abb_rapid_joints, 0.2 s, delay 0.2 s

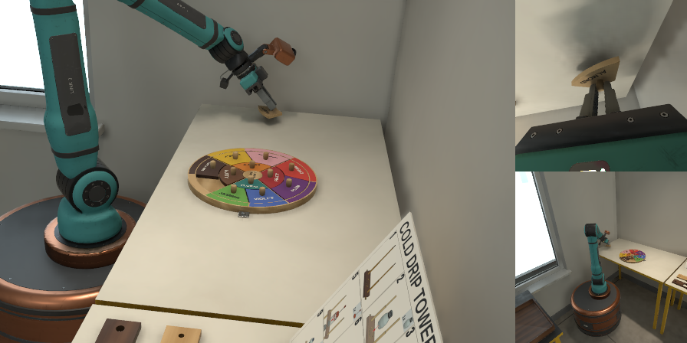R joints -62 -10 131 -48 34 74, 400 443 52, 60 25 -76, -39 92 0, 13. Base. Camera 1132 -1115 687, -39 80 -45, 88 46 6
MoveAbsJ [-62.1,-9.5,131.3,-47.7,34.2,74.1], vmax, fine, tool0;
g_MoveTo 12.6;
Set_base [0.0,0.0,0.0];

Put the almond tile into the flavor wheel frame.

MoveAbsJ [-52.6,-19.0,135.0,-37.0,31.6,56.0], vmax, fine, tool0;
g_MoveTo 0.0;
Set_base [0.0,-0.1,0.0];
